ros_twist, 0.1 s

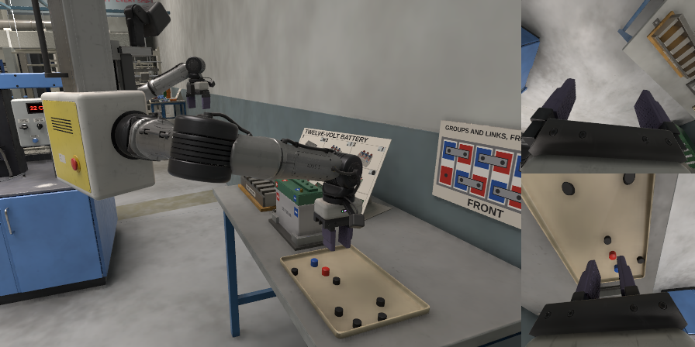R 235 -662 111, 0 0 -100, -88 48 0, 29. L 548 232 368, 0 0 -100, 0 -100 0, 94. Base. Camera -394 -1016 477, 70 66 -27, 68 -74 -3

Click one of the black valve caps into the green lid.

right_twist: {linear: {x: -0.001, y: -0.003, z: -0.180}, angular: {x: 0.00, y: 0.00, z: 0.00}}
right_gripper: {position: 0.029}
left_twist: {linear: {x: 0.000, y: 0.000, z: 0.000}, angular: {x: 0.00, y: 0.00, z: 0.00}}
left_gripper: {position: 0.094}
cmd_vel: {linear: {x: 0.000, y: 0.000}, angular: {z: 0.00}}
